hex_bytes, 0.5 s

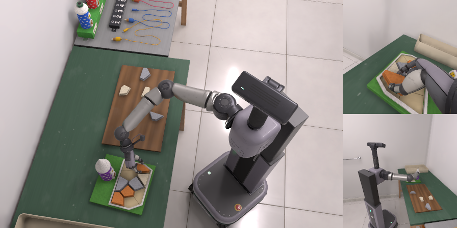R -166 1645 544, 50 86 -10, -19 -1 -98, 18, tips 13 18 105, 13 60 105, 5 38 53, -8 36 47. Base. Camera 2614, -1 89 45, 100 1 0

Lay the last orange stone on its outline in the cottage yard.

7E67C282F6618166A7F62800800800800800800800800800800800800800800800
